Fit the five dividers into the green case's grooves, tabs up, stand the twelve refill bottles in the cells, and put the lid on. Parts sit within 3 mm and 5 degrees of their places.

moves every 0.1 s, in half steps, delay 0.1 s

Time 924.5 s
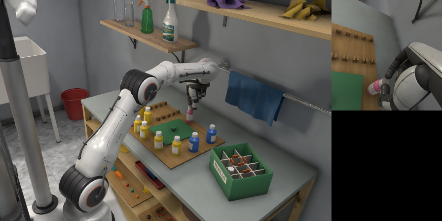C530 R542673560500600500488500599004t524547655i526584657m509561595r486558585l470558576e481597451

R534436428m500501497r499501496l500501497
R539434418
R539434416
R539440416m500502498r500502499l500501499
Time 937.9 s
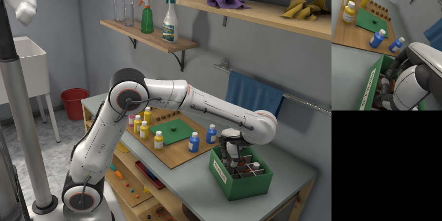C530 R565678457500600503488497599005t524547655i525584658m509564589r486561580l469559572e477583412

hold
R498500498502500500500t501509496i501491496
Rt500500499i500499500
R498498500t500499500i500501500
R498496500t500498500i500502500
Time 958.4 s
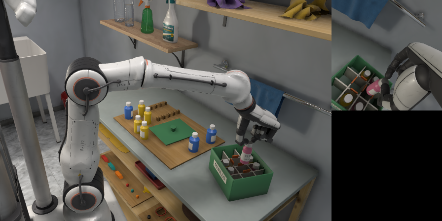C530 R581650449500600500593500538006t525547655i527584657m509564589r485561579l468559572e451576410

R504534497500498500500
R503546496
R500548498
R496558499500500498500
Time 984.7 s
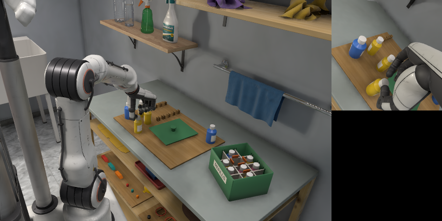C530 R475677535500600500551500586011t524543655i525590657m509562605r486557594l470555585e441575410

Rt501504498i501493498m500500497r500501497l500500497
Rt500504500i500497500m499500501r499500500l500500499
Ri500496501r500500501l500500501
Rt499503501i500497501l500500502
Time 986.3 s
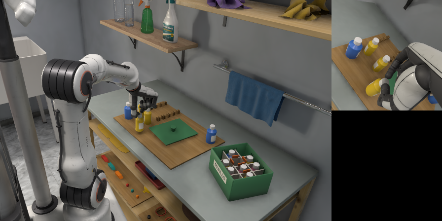C530 R478671533500600500551500586005t524547655i525584657m509562593r486558583l470558575e441575407

R569436449t501512495i502489494m500502498r500502498
R571436449t501514494i502487493m500502498
R571442449t502515493i503486492r500502499
R574446445t502517492i503484491r499502499
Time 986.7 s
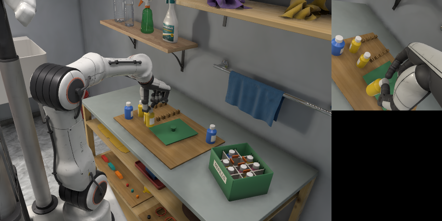C530 R492658523500600501550500586006t524547655i525584657m509564590r486560580l469559572e437575399

R578456442
R582468440
R585482437
R585492437
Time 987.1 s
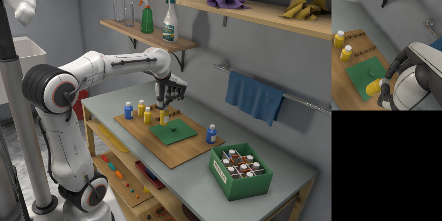C530 R511648509499600501550500586006t524547655i525584657m509564589r485561580l469559572e433576399

R585498437
R587500437
R585498437
R585498437
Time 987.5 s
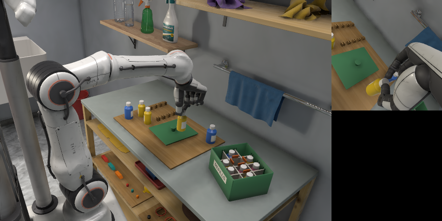C530 R527648498499600501550500587006t524547655i525584657m509564589r485561580l469559572e434575402

R585500437
R585500437
R583500436
R583498438
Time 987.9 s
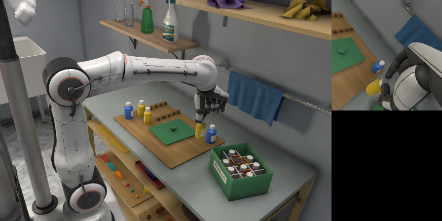C530 R545648484499600501550500587006t524547655i525584657m509564589r485561580l469559572e441575408

R585500437
R583500438
R583504438
R579506440
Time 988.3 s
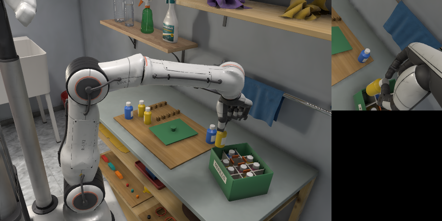C530 R564648471499600500550500587006t524547655i525584657m509564589r485561580l469559572e453576411

R563508452
R543508465
R520504483
hold
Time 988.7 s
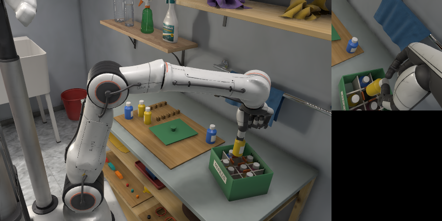C530 R578650460499600500550500587006t524547655i525584657m509564589r485561580l469559572e465578412

hold
hold
hold
hold
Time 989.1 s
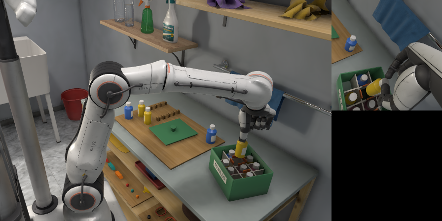C530 R579650459500600500550500586006t524547655i525584657m509564589r485561580l469559572e465578412

R496498499
hold
R496498501
hold
hold
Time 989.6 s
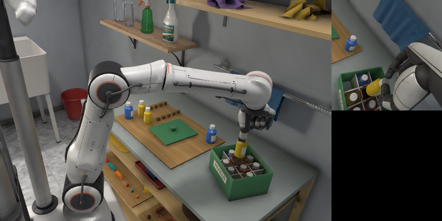C530 R578650460500600500550500586006t524547655i525584657m509564589r485561580l469559572e465578412

hold
R500514498
R500532498
R500544498
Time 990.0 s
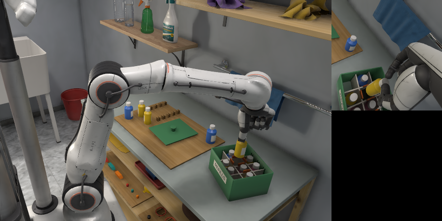C530 R578651460500600500550500586006t524547655i525584657m509564589r485561580l469559572e465578412

R500546498
R498556498500500498500
R496566499501500496500
R494568499
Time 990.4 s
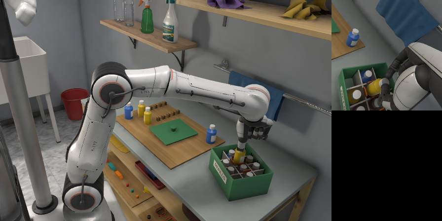C530 R579664460500600500550500586006t524547655i525584657m509564589r485561580l469559572e467579412

R496562499
R498546500500500498500
R498528500
R496510499
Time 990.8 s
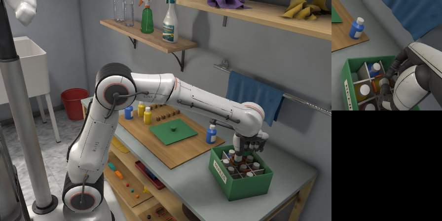C530 R578676460501600500550500587006t524547655i525584657m509564589r485561580l469559572e469580412

hold
hold
hold
Rt501513494i502488494
R498498498500502498500t501504498i501496498
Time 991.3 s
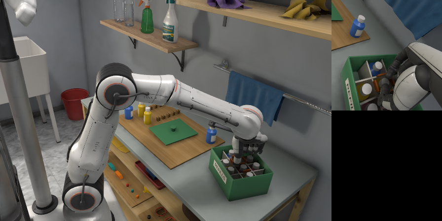C530 R578678460501600500550499587006t524547655i525584657m509564589r485561580l469559572e469580412

Rt500499500i500501500
R498494500t500498500
R500488500t500497500i500503500
R498478500t500495500i499506500m500499504r500499502l500499502
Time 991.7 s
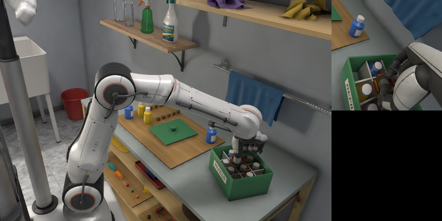C530 R578677460502600500551499586008t524545655i525585657m509564589r485561580l469559572e468579412

R498460498t500491500i499510499m500499508r500500505l501496504
R497444504502498500500t500494500i499508500m500499508r500498505l501497507
R490448529m500500509r500497509l501499504
R480462558500500502500m500499507l501500503
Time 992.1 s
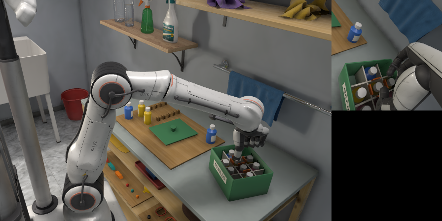C530 R578668461502600501550498586019t524538655i524595656m509563597r486559585l469556578e466579412

R473480581m500499507r500501505l501500502
R472494593r500500503l500500502
R469500601r500500503l500500502
R467500601500500500500m500500501l500500502
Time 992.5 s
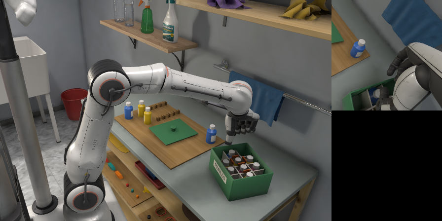C530 R572665479501600500551500586019t524538655i524595657m509562605r486558592l469556581e464578415

R466498602l501500502
R469500601502498500500l501500503
R469506597
R469510595502500500500
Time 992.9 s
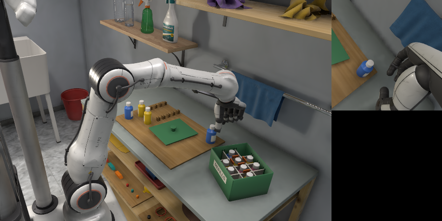C530 R566665501500600499550501587019t524538655i524595657m509562605r486558593l470556583e465579420

R474512575
R483510552
R491506525
hold
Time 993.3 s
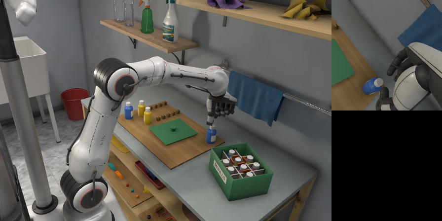C530 R561668516500600499550501586019t524538655i524595657m509562605r486558593l470556584e467581426

hold
hold
hold
hold
R501498496
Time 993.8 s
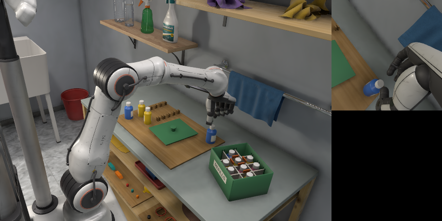C530 R561668516500600500550500586019t524538655i524595657m509562605r486558593l470556584e467581427

hold
R501498496
hold
hold
hold
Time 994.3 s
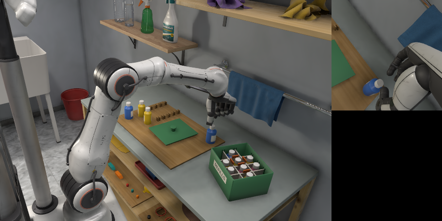C530 R561668516500600500550500586019t524538655i524595657m509562605r486558593l470556584e467581426

R501516506t500505500i500495500
R505536511
R505542509i501494500
R502532502t500502500
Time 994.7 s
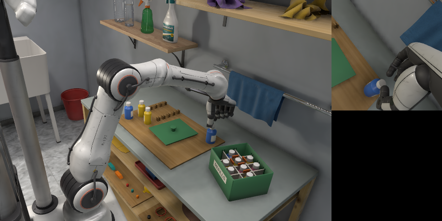C530 R562674518500600499550501586013t524542655i524591657m509562605r486558593l470556584e469582429

R498518498
Rt500502500
Rt500501498i500496498m500500499
Rt500500499i500499500m500500501
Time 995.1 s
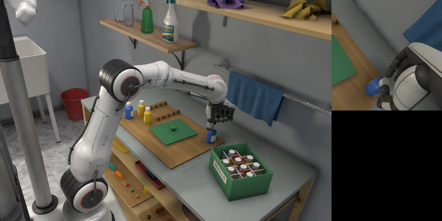C530 R562677518500600500550500586010t524544655i525589657m509562605r486558593l470556584e470583429

Rt500501500i500497500
Rt500504501i500496501m500500501
R498498500i500495500
Rt500504500i501495500
Rt500502499i501497498
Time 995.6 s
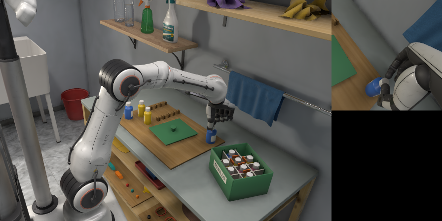C530 R562677518500600500550500586005t524547655i525585657m509562606r486558593l470556584e470583429

Rt501508496i502491495m500500496r500500497l501500497
Rt502514493i503486492m500499495r500500496
Rt502516492i503485491r500500496l501501496
Rt502517492i502484491m500500495r500500496l501501496
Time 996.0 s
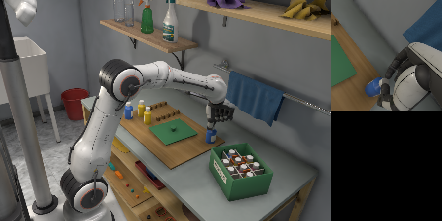C530 R562677518500600500550500586004t525547655i527584657m509561601r486557590l470556581e470583429

R498494498m500500495r500500496
R501484496r500501496l500501497
R508462485t502513494i502487494m500500496r500501496l500501497
R516440470t502511495i502490495m500500496r500501496l500501497
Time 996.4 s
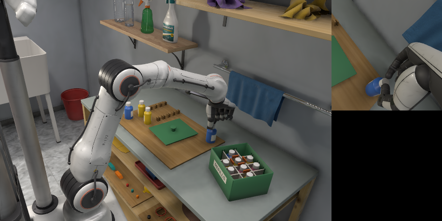C530 R563674517500600500550500586004t524547655i525584657m509561596r486558585l470558577e469582428

R526424453t502513494i502488494m500500496r500501496l500501497
R534416442t502514493i503487493m500501496r500501496l500501497
R539416433t502516493i503485493
R542424429t502517492i503484492m500502498r499502498
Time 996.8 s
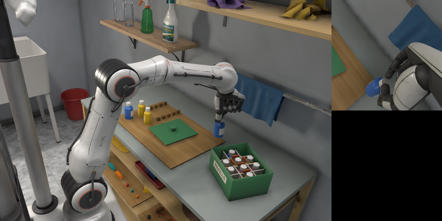C530 R569659507501600500550499586005t524547655i526584657m509562591r486559581l469559573e468581424

R547440419m500502498
R552460410i503484491r499502499
R555484404
R554500408
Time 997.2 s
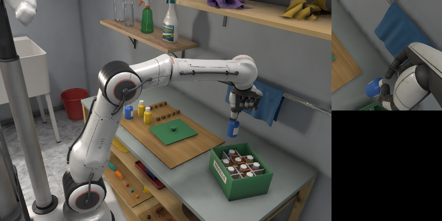C530 R579648490501600500550499586006t524547655i526584657m509564589r486561580l469559573e470581420

R544508423
R529506445
R514504472
hold
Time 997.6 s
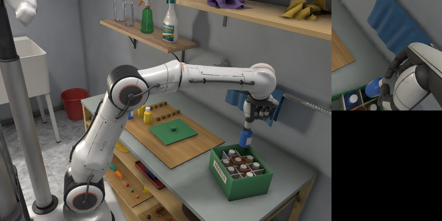C530 R588650475500600500550500586006t524547655i526584657m509564589r485561580l469559573e476583417

R498498500
R498496500
hold
hold
hold
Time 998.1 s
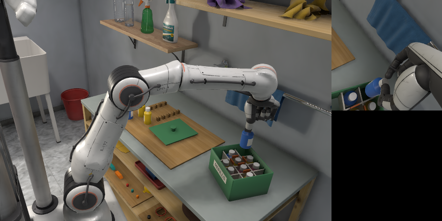C530 R588650475500600500550500586006t524547655i526584657m509564589r485561580l469559573e476583417

R498498502
hold
Rt503518491
R498496498
hold
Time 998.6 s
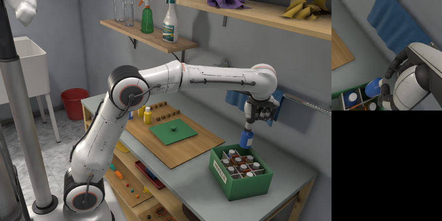C530 R588650475500600500550500586006t524547655i526584657m509564589r485561580l469559573e476583417

R498508498
R498528498
R498548500
R500558500
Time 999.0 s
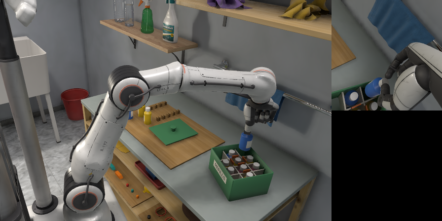C530 R588656475500600500550500586006t524547655i526584657m509564589r485561580l469559573e476583417

R498566500
R498574500502500498500
R498568500
R498550498
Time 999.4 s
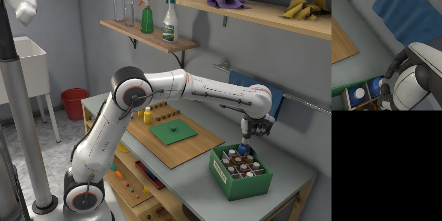C530 R588671476500600500550500587006t524547655i526584657m509564589r485561580l469559573e479584418

R498524498
hold
R498500500
hold
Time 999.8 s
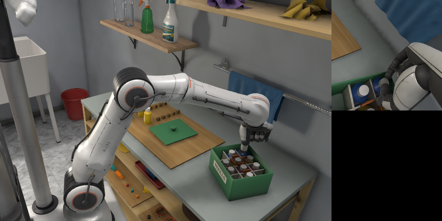C530 R588675476501600501550499586006t524547655i526584657m509564589r485561580l469559573e479584418

hold
Rt502509496i501492496
Rt499500500i500499500
R498496500500502500500t500499500i500501500
R498494500t500498500i500502500
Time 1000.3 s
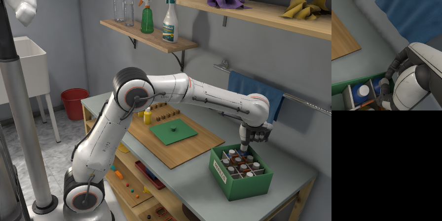C530 R588675476501600501550499586006t525547655i526584657m509564589r485561580l469559573e479584418

R498488500t500496500i499506500m500499503r500499502l500499502
R498478500t500491500i499510499m500498509
R496458499i499510499m500497511r500497509l501497507
R489444505500498500500i499506499m500498510r500498506l501499505
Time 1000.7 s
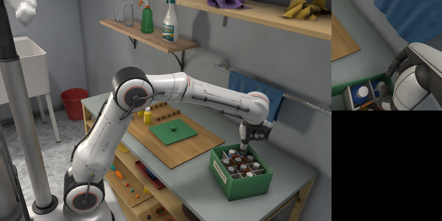C530 R588672476500600501551499586015t524541655i525592657m509562595r486560582l468558574e478584418

R460456525i499502500m500500508r500499504l501499503
R429484547500502500500r500500503l501498504
R414498559l501499505
R409498563500502500500t500501500m500501501r500500503
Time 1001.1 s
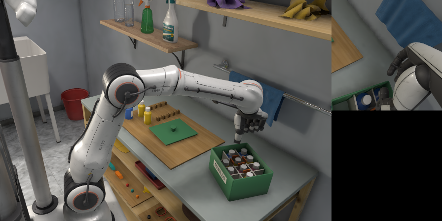C530 R578665483501600501551499586020t524537655i524596657m509561604r486558589l470555581e467580418

R409498563500502502500r500500503
R412498559500502502500r500500503l500500501
R412500559m500500501
R412498559500502500500
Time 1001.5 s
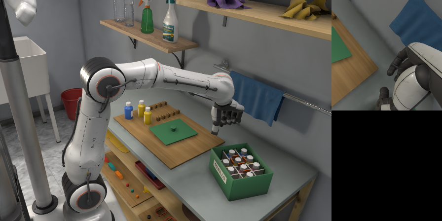C530 R561665495501600500553499585020t524538655i524596657m509562605r486558592l470556584e458577417

R409498563r500499501
R411498561502502500500
R411498561502502502500
R412498559
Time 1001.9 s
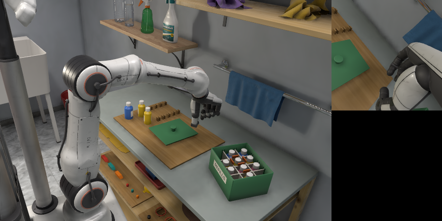C530 R542665509501600500554499584019t524538655i524596657m509562606r486557594l469555584e449576415

R412498559500502502500
R412498559
R409498561502502500500
R412498559502502500500
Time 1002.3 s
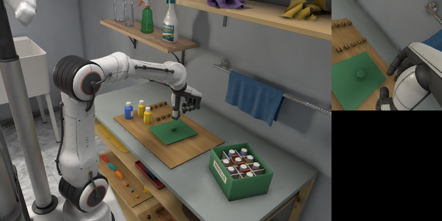C530 R522665522501600499556500583019t524538655i524596657m509562606r486557594l469555584e445575413

R409498561502502502500
R414500559502502502500
R414500559502502502500
R411498561500502502500
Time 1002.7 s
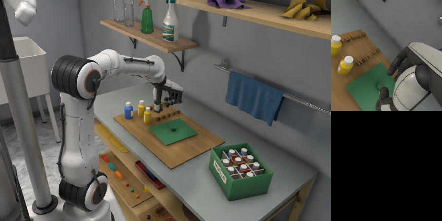C530 R503665536501600500558499582019t524538655i524596657m509562606r486557594l469555584e444575415

R409498561500502502500
R411500561
R412500559502502502500
R412500559
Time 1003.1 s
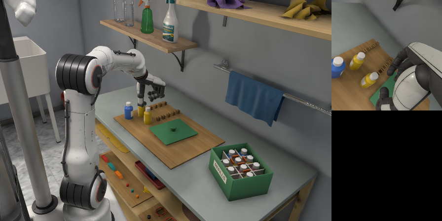C530 R484665549501600499559500581019t524538655i524596657m509562606r486557594l469555584e444576422

R412504559502502500500
R418510556
R434512544
R454510530500500502500
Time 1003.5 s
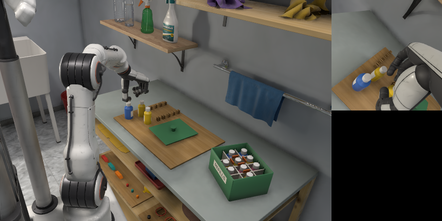C530 R465666563501600500561499579019t524538655i524596657m509562606r486557594l469555584e442579433

R478504515
R494500503
hold
hold
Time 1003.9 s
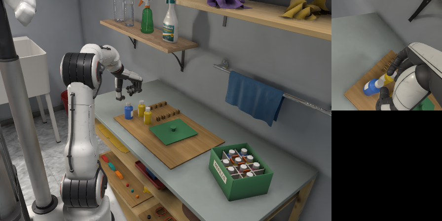C530 R458668567501600499561500579019t524538655i524596657m509562606r486557594l469555584e441580437

hold
hold
R503498496
hold
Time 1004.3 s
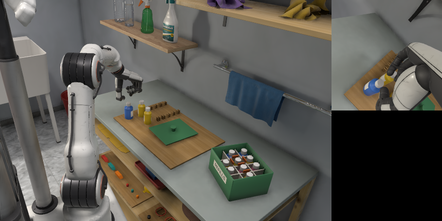C530 R458668567501600500561500579019t524538655i524596657m509562606r486557594l469555584e441580437

hold
hold
R505518505t500505500i501495500
R511538511
R509544509i500495500
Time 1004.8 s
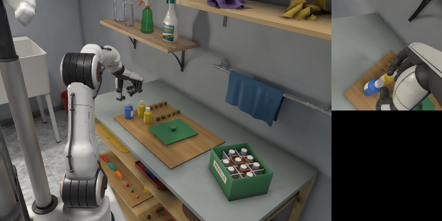C530 R459671568501600499561500579016t524540655i524593657m509562606r486557594l469555584e441581439

R504534503i500497500
R500518498t500501500
Rt500502500i500498500
Rt500500499i500497499m500500499l501500500
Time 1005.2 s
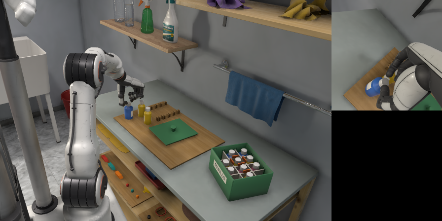C530 R460677569501600499561500579011t524543655i525590657m509562606r486557594l469555584e441582441

Rt500505497i501493497m500500496r500501497l501501497
Rt500503500i500497500m499500500r500501500l501500500
Rt500504501i500496501r500500501
Rt500499501i500501501
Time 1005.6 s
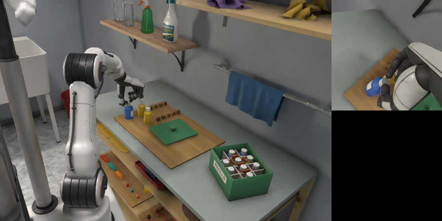C530 R460677569501600500561500579005t524547654i525585656m509561604r486557593l470556583e441582441

Rt501505497i501494497m500500498r500500498l500500499
Rt501511494i502489494m501500495r500500496l501500496
Rt502516493i503484492r500500496
Rm500500495r500500496l501501496
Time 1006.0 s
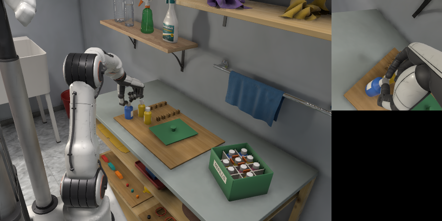C530 R460677569501600500561500579005t525547654i525585656m509561602r486557592l470555583e441582441

Rm500500496r500500496l501501496
Rm500500496r500500496
R500494498m500500496r500501496l500501497
R503486496m500500496r500501496l500501497
